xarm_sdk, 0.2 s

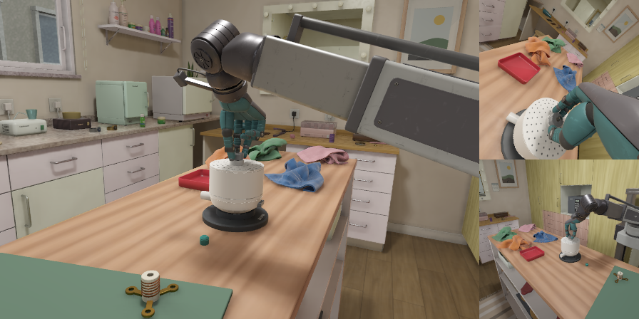R 643 -188 149, 0 0 -100, -6 -100 0, 23, tips 15 28 122, 24 65 123, 6 67 123, -9 31 78, -18 32 70. Base. Camera 368 434 284, 39 -90 -22, -92 -40 3
arm.set_servo_cartesian([643.1, -188.2, 149.1, 179.9, 0.1, -3.5])
arm.set_gripper_position(212)
arm.move_thumb(15.1, 27.8, 121.9)
arm.move_index(23.9, 65.1, 123.2)
arm.move_middle(6.1, 66.9, 123.3)
arm.move_ring(-8.7, 31.3, 77.9)
arm.move_little(-18.4, 32.0, 70.2)
base.move(0.0, 0.0, 0.0)

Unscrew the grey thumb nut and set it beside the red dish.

arm.set_servo_cartesian([643.1, -187.8, 148.5, 179.9, 0.1, -3.5])
arm.set_gripper_position(45)
arm.move_thumb(18.7, 58.2, 108.4)
arm.move_index(21.4, 49.5, 118.2)
arm.move_middle(5.6, 51.2, 116.2)
arm.move_ring(-8.7, 30.3, 74.0)
arm.move_little(-16.4, 31.0, 66.2)
base.move(0.0, 0.1, 0.0)
